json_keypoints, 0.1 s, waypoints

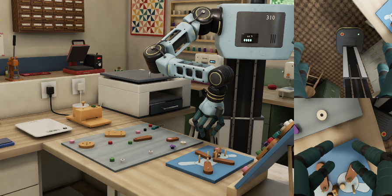R 362 -234 82, -29 -14 -95, -43 90 0, 27, tips 19 -22 131, 19 21 131, -19 22 131, -19 -22 131. L 396 113 414, 0 0 -100, 0 -100 0, 112, tips 19 66 131, 19 -66 131, -19 -66 131, -19 66 131. Base. Camera 1587 -415 455, -98 -3 -21, -3 100 2
{"right": {"points": [396.1, -217.8, 195.6, 371.7, -255.5, 81.9, 351.7, -213.4, 81.8], "thumb": [18.6, -21.8, 131.4], "index": [18.6, 20.9, 131.4], "middle": [-18.6, 21.5, 131.0], "ring": [-18.6, -21.5, 131.1]}, "left": {"points": [396.5, 112.6, 533.9, 396.4, 46.7, 413.9, 396.2, 178.4, 413.8], "thumb": [18.6, 66.1, 131.0], "index": [18.6, -66.1, 131.0], "middle": [-18.6, -66.1, 131.0], "ring": [-18.6, 66.2, 131.0]}, "base": [0.0, 0.0, 0.000]}

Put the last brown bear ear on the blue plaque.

{"right": {"points": [345.1, -248.6, 197.0, 348.6, -294.0, 83.5, 306.5, -272.3, 83.4], "index": [18.6, 20.8, 131.5], "middle": [-18.6, 21.6, 131.0], "ring": [-18.6, -22.2, 131.0]}, "left": {"points": [396.0, 112.2, 534.3, 395.9, 46.3, 414.4, 395.7, 178.0, 414.3]}}
